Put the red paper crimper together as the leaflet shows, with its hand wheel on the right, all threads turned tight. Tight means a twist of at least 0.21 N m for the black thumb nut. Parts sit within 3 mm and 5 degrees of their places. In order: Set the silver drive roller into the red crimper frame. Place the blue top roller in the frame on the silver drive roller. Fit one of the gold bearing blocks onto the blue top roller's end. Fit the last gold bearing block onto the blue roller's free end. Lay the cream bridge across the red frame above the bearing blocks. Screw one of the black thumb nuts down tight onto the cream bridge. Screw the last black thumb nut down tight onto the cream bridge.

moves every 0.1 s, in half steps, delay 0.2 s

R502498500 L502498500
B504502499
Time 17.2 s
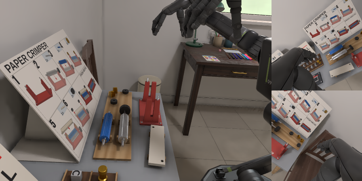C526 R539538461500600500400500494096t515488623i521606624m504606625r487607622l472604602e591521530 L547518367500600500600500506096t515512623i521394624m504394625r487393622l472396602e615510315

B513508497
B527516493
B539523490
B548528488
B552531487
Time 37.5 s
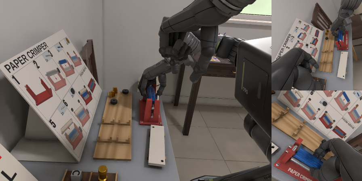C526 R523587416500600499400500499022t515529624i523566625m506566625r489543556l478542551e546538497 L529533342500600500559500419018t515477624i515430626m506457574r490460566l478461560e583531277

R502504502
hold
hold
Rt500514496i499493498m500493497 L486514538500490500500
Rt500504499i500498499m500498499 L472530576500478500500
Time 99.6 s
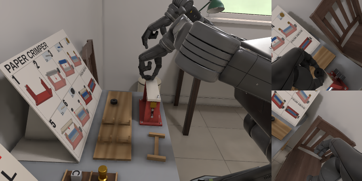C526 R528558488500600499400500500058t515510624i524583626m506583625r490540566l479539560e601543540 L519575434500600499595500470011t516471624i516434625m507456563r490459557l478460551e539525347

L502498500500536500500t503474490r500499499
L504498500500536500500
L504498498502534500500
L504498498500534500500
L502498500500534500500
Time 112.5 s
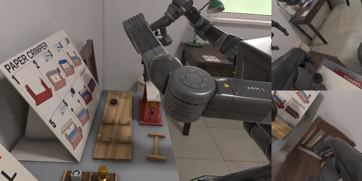C526 R528558488500600499400500500058t515510624i524583626m506583625r490540566l479539560e601543540 L523575435502600501447502415030t512486625i515426626m507457574r490459564l478460558e535548348

hold
Lt501497500r500501501
hold
L500490498500498502500
L488464496498494504500
L478446494498490504500t501497499
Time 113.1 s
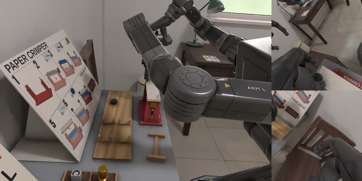C526 R528558488500600499400500500058t515510624i524583626m506583625r490540566l479539560e602543540 L523575435502600501447502415024t515480625i515426626m507457574r490460566l479460559e535548348

L482454494498478502500
L494480496500466500500t499500500
L500494496500458500500
L500496496500458500500t499502501e504484468
L500494498500458500500t500501500
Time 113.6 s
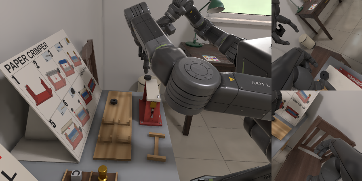C526 R528558488500600499400500500058t515510624i524583626m506583625r490540566l479539560e602543540 L519567435500600500463500407021t515477624i515426626m507457574r490460566l479460559e535543347

L500496498500458500500
L500498498500458500500
L500496498500458500500
L500496498500458500500
L500496498500460500500e508470484
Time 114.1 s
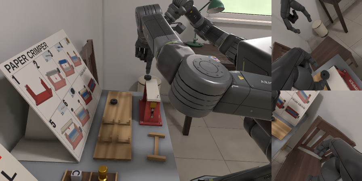C526 R528558488500600499400500500058t515510624i524583626m506583625r490540566l479539560e602543540 L519567434500600499497499400023t515479624i515426626m507457574r490460566l479460559e536539339

L500496498500458500500
L500496496500458500500
L502496498500458500500
L502496498500458500500
L500496498500458500500
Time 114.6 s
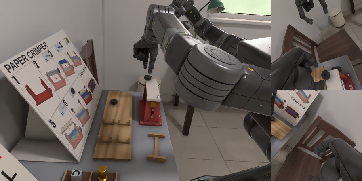C526 R528558488500600499400500500058t515510624i524583626m506583625r490540566l479539560e602543540 L518566434501600499532499405023t515479624i515426626m507457574r490460566l479460559e538533336

L500496498500458500500
L500496498500458500500
L500496498498458500500
L500496498498458500500e510464516
L500496498500458500500
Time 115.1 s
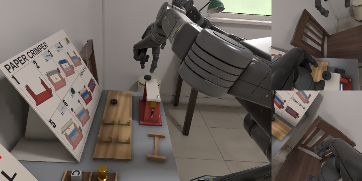C526 R528558488500600499400500500058t515510624i524583626m506583625r490540566l479539560e602543540 L518566434501600499562499422023t515479624i515426626m507457574r490460566l479460559e540526336

L500498496500458502500
L500498498500458500500
L500496498498458500500
L500496498500458500500
L500498498498458500500
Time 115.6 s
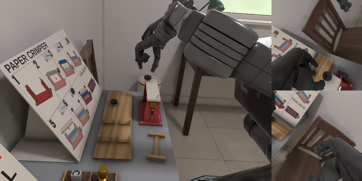C526 R528558488500600499400500500058t515510624i524583626m506583625r490540566l479539560e601543540 L517566434502600499585498448023t515479624i515426626m507457574r490460566l479460559e542519341

L500498498500460500500
L502496498500460500500
L502498496500458500500e510480538
L500498496498458500500
L500498498498458500500
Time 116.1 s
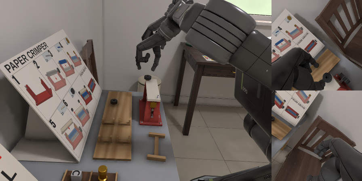C526 R528558488500600499400500500058t515510624i524583626m506583625r490540566l479539560e601543540 L517565434502600500598498480023t515479624i515426626m507457574r490460566l479460559e544515348

L500496498498458502500e502502542
L500498498500458500500e496514540
L500500498500460500500
L500504498500462500500
L502518496498466500500
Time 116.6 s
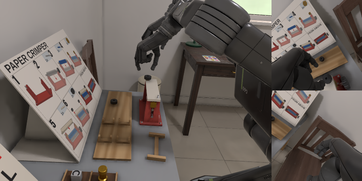C526 R528558488500600499400500500058t515510624i524583626m506583625r490540566l479539560e601543540 L516566434502600500599498515023t515479624i515426626m507457574r490460566l479460559e545513357

L500532498500474500500
L500544498
L500544498
L502526498500500500500
L504518496
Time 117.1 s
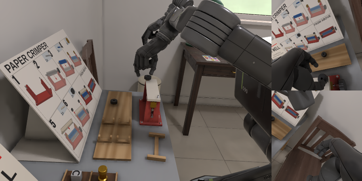C526 R528558488500600499400500500058t515510624i524583626m506583625r490540566l479539560e602543540 L516572434502600500593498536023t515479624i515426626m507457574r490460566l479460559e544517364

hold
hold
L512526500t501502501i500504500
L522534502t500497501i500508500
L522534502t500492501
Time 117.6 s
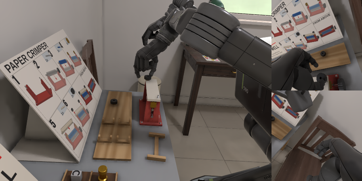C526 R528558488500600499400500500058t515510624i524583626m506583625r490540566l479539560e601543540 L516573434503600501593497536022t515478623i515426626m507457574r490460566l479460559e544518363

Li500508500
Lt499506503i500504500
L498532494496504500500t500501501i502515496m500500498r500499498l500500499
L500532494496516500500t501490497i504526490m500500497r500500497l500500497
L500532496496528500500t502482494i506532486m500500497
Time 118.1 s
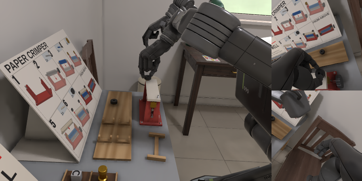C526 R529558488500600499400500500058t515510624i524583626m506583625r490540566l479539560e602543540 L519573435502600502593497536007t515466622i514433627m507457574r490460566l479460559e544518364

L502532496496534500500m500500497r500500497e486524480
L504532496496536500500t501481494m500500497r500500497l501499498e482532474
L504534498496538500500m500500497l501499498e484534474
L504534498496540498500m500500497r500500497l501499498
L504534498496540498500m500500497l500500498
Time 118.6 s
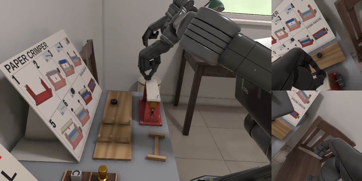C526 R528558487500600499400500500058t515510624i524583626m506583625r490540566l479539560e601544540 L519573434501600501599499516004t519468622i516441624m507456569r490460562l479460555e542520359

L504534500498538498500
L504534500498530498500t497480493m500500497r500499497l500500498
L504534500496522498500
L504534500496516498500t497481494i504523490m500500497l500499498
L504534500496516498500
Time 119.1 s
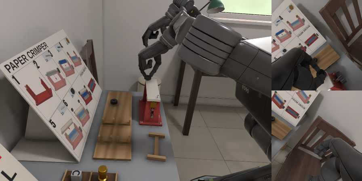C526 R528558487500600500400500500058t515510624i524583626m506583625r490540566l479539560e602543540 L519573434501600500599499490004t521467622i516442624m507456565r490460558l479459553e540522352

L504534500498516498500t496482494i504522490m500499499r500499499
L498500498500500500500t496483494i503521491
Lr500498499
hold
hold
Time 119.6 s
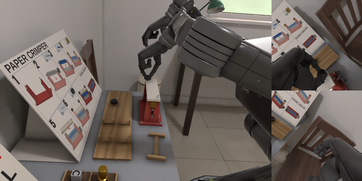C526 R528558488500600500400500500058t515510624i524583626m506583625r490540566l479539560e602543540 L518573434502600500599498486005t522469623i520443624m507455563r490458556l478459551e540523350

L504502498
Lt497481494i497516492
L504502498500512500500t497484495i497514493
L502502496498524500500t497485495i498514494r499500500
L502502492498532500500t499486495i501514494
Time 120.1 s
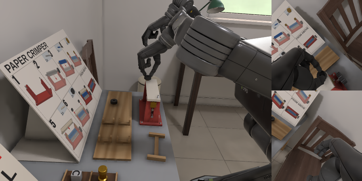C526 R528558488500600499400500500058t515510624i524583626m506583625r490540566l479539560e602543540 L518572435501600500599499485005t519470623i519444624m507455563r490457556l478459551e540523351

L502502492500536500500t498487496i501513495
L502502492500536500500
L500502492498536500500
L500504492498536500500t495488497i502513495
L500504492498536500500t494489497i502512495e498514476
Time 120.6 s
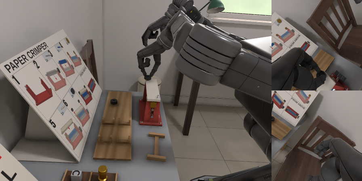C526 R528558488500600500400500500058t515510624i524583626m506583625r490540566l479539560e602543540 L518572435501600500592499461005t522469623i516443624m507455563r490457556l478459551e539525345

L500504492500528500500e498512482
Lt492490497e500504490
L500504494498506500500
hold
R502500498
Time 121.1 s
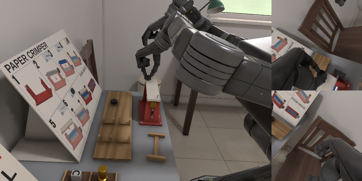C526 R528558488500600499400500500058t515510624i524583626m506583625r490540566l479539560e602543540 L518572435501600500582499443004t526468623i516443624m507455563r490457556l478459551e539528340

L502498498500500500500
hold
hold
hold
L502498498500500500500
hold
